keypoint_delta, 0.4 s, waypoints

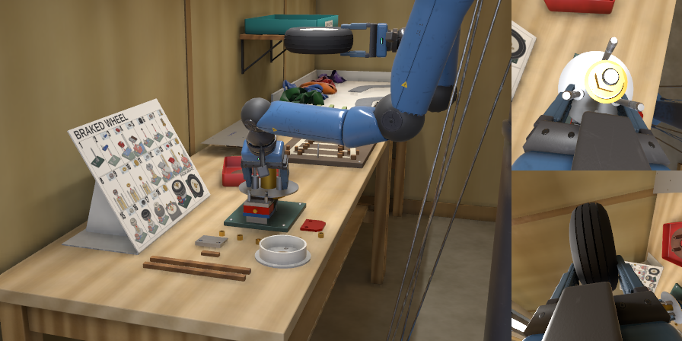R 263 155 1937, -99 0 16, 0 100 0, 68. L 26 461 1515, 10 84 53, 98 0 -19, 79. Camera 556, 0 28 96, 100 1 0

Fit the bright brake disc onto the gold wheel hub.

R501500499502504499498484500 L501506498490500504510500500
